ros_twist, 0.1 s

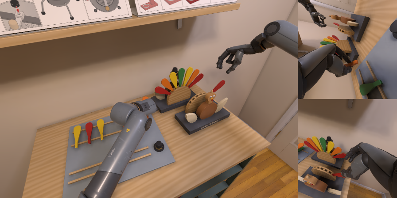R 664 -419 247, -2 44 -90, 100 5 1, 37, tips 17 20 123, 26 73 125, 6 74 124, -13 41 66. L 670 -19 103, 65 -5 -76, -9 99 -13, 0, tips 15 -35 123, 25 -58 125, 6 -44 64, -13 -42 57. Camera 195 109 592, 73 -22 -64, -33 -94 -5

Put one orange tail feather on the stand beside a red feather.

right_twist: {linear: {x: -0.028, y: 0.215, z: 0.011}, angular: {x: 0.03, y: 0.30, z: -0.15}}
right_gripper: {position: 0.037}
right_thumb: {thumb_x: 0.000, thumb_y: 0.000, thumb_z: 0.000}
right_index: {index_x: 0.000, index_y: 0.000, index_z: 0.000}
right_middle: {middle_x: 0.000, middle_y: 0.000, middle_z: 0.000}
right_ring: {ring_x: 0.000, ring_y: 0.000, ring_z: 0.000}
left_twist: {linear: {x: -0.078, y: -0.008, z: 0.061}, angular: {x: 0.07, y: -0.56, z: -0.31}}
left_gripper: {position: 0.001}
left_thumb: {thumb_x: 0.000, thumb_y: 0.000, thumb_z: 0.000}
left_index: {index_x: 0.000, index_y: 0.000, index_z: 0.000}
left_middle: {middle_x: 0.000, middle_y: 0.000, middle_z: 0.000}
left_ring: {ring_x: 0.000, ring_y: 0.000, ring_z: 0.000}
